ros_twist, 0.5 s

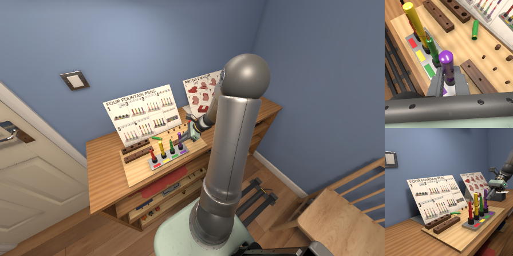R 432 -92 119, 36 62 -70, 86 -51 0, 16. Base. Camera -1 107 690, 59 -37 -71, -53 -85 0

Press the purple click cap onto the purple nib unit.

twist: {linear: {x: 0.000, y: -0.002, z: 0.015}, angular: {x: 0.00, y: 0.00, z: 0.00}}
gripper: {position: 0.028}
cmd_vel: {linear: {x: 0.000, y: 0.000}, angular: {z: 0.000}}
